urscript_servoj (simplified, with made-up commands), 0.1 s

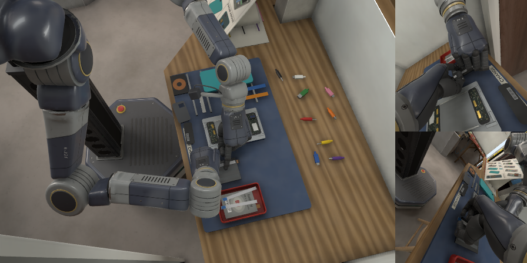R joints 96 42 -85 89 81 -96 -109, 342 -331 17, 17 4 -98, -16 99 1, 5, tips 18 32 106, 18 62 108, 6 44 74, -10 40 66, -21 39 60. L joints -21 54 -63 51 68 -49 -21, 402 -267 23, -15 -8 -99, -19 98 -5, 0, tips 33 -78 95, 29 -110 122, 5 -40 64, -10 -37 59, -22 -37 54. Torso joints 648. Base. Camera 342 -577 920, -2 37 -93, 100 -5 -4
right: servoj([1.6757, 0.7376, -1.4878, 1.5575, 1.4102, -1.6704, -1.9107])
right: rq_move(241)
right: set_thumb([0.018, 0.032, 0.106])
right: set_index([0.018, 0.062, 0.108])
right: set_middle([0.006, 0.044, 0.074])
right: set_ring([-0.010, 0.040, 0.066])
right: set_little([-0.021, 0.039, 0.060])
left: servoj([-0.3671, 0.9375, -1.0938, 0.8842, 1.1818, -0.8574, -0.3610])
left: rq_move(255)
left: set_thumb([0.033, -0.078, 0.095])
left: set_index([0.029, -0.110, 0.122])
left: set_middle([0.005, -0.040, 0.064])
left: set_ring([-0.010, -0.037, 0.059])
left: set_little([-0.022, -0.037, 0.054])
set_torso([0.648])
set_base([0.000, 0.000, 0.0000])

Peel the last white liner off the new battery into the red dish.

right: servoj([1.6762, 0.7317, -1.4939, 1.5414, 1.4029, -1.6612, -1.9265])
right: rq_move(240)
right: set_thumb([0.017, 0.032, 0.106])
left: servoj([-0.3662, 0.9428, -1.1258, 0.8681, 1.2108, -0.8321, -0.3698])
left: set_index([0.029, -0.110, 0.121])
left: set_middle([0.005, -0.041, 0.064])
left: set_ring([-0.010, -0.038, 0.059])
left: set_little([-0.022, -0.037, 0.055])
set_torso([0.647])
set_base([0.000, 0.000, 0.0001])
